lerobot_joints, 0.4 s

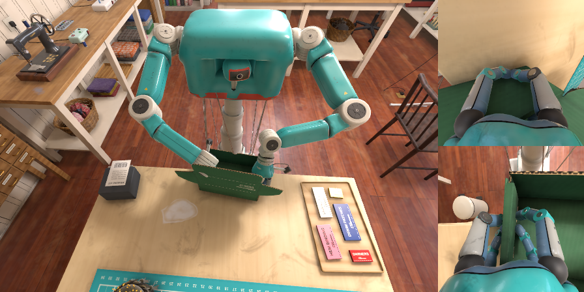R joints 68 22 -72 69 94 -102 20, 398 -103 932, -48 -12 -87, 65 62 -44, 14, tips 0 -10 120, 18 0 120, 0 18 119, -10 0 120. L joints 60 39 -76 105 -140 73 122, 486 124 922, 46 -7 -88, 71 63 32, 12, tips 0 7 120, 7 0 119, 0 -18 120, -19 0 120. Torso joints 548. Base. Camera 831 6 1683, -58 -6 -81, -8 100 -2
{"right_j1.pos": 68.2, "right_j2.pos": 21.7, "right_j3.pos": -72.4, "right_j4.pos": 69.1, "right_j5.pos": 93.5, "right_j6.pos": -101.6, "right_j7.pos": 20.0, "right_grip.pos": 11, "right_thumb_x.pos": 0.0, "right_thumb_y.pos": -10.1, "right_thumb_z.pos": 119.9, "right_index_x.pos": 18.0, "right_index_y.pos": 0.0, "right_index_z.pos": 120.0, "right_middle_x.pos": 0.0, "right_middle_y.pos": 17.8, "right_middle_z.pos": 119.5, "right_ring_x.pos": -10.1, "right_ring_y.pos": 0.0, "right_ring_z.pos": 119.5, "left_j1.pos": 60.3, "left_j2.pos": 39.4, "left_j3.pos": -76.3, "left_j4.pos": 105.1, "left_j5.pos": -139.9, "left_j6.pos": 72.9, "left_j7.pos": 122.3, "left_grip.pos": 9, "left_thumb_x.pos": 0.0, "left_thumb_y.pos": 6.7, "left_thumb_z.pos": 120.2, "left_index_x.pos": 6.8, "left_index_y.pos": 0.0, "left_index_z.pos": 119.5, "left_middle_x.pos": 0.0, "left_middle_y.pos": -18.5, "left_middle_z.pos": 119.7, "left_ring_x.pos": -19.1, "left_ring_y.pos": 0.0, "left_ring_z.pos": 120.3, "t1.pos": 547.7, "forward.pos": 0.0, "left.pos": 0.0, "turn_left.pos": 0.0}

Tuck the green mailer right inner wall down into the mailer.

{"right_j1.pos": 67.6, "right_j2.pos": 20.4, "right_j3.pos": -73.0, "right_j4.pos": 66.6, "right_j5.pos": 93.0, "right_j6.pos": -101.1, "right_j7.pos": 18.3, "right_grip.pos": 10, "right_thumb_x.pos": 0.0, "right_thumb_y.pos": -6.3, "right_thumb_z.pos": 118.0, "right_index_x.pos": 16.1, "right_index_y.pos": -3.0, "right_index_z.pos": 119.8, "right_middle_x.pos": 0.0, "right_middle_y.pos": 18.1, "right_middle_z.pos": 119.8, "right_ring_x.pos": -8.3, "right_ring_y.pos": -3.0, "right_ring_z.pos": 119.6, "left_j1.pos": 59.9, "left_j2.pos": 38.7, "left_j3.pos": -76.9, "left_j4.pos": 103.7, "left_j5.pos": -140.4, "left_j6.pos": 73.1, "left_j7.pos": 122.7, "left_grip.pos": 0, "left_thumb_x.pos": 0.0, "left_thumb_y.pos": -2.0, "left_thumb_z.pos": 114.9, "left_index_x.pos": -6.0, "left_index_y.pos": 0.0, "left_index_z.pos": 111.8, "left_middle_x.pos": 0.0, "left_middle_y.pos": -8.0, "left_middle_z.pos": 115.3, "left_ring_x.pos": -5.9, "left_ring_y.pos": 1.0, "left_ring_z.pos": 114.5, "t1.pos": 547.2, "forward.pos": 0.0, "left.pos": 0.0, "turn_left.pos": 0.0}
